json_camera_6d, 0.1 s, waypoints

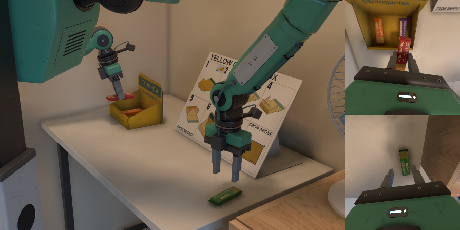R 135 146 1091, 0 93 36, 70 26 -67, 50. L -185 -73 1514, 24 87 42, 34 33 -88, 29. Base. Camera 594, 1 -93 -36
{"right": {"position": [0.135, 0.146, 1.091], "rotation": [0.713, -0.247, 0.656, 0.701, 0.256, -0.666], "gripper": 0.050}, "left": {"position": [-0.185, -0.073, 1.514], "rotation": [0.907, -0.359, 0.218, 0.342, 0.328, -0.881], "gripper": 0.029}, "base": [0.000, 0.000, 0.000]}

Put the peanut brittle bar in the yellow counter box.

{"right": {"position": [0.135, 0.146, 1.091], "rotation": [0.713, -0.247, 0.656, 0.701, 0.256, -0.666], "gripper": 0.050}, "left": {"position": [-0.172, -0.081, 1.536], "rotation": [0.887, -0.377, 0.266, 0.396, 0.329, -0.857], "gripper": 0.027}, "base": [0.000, 0.000, 0.000]}
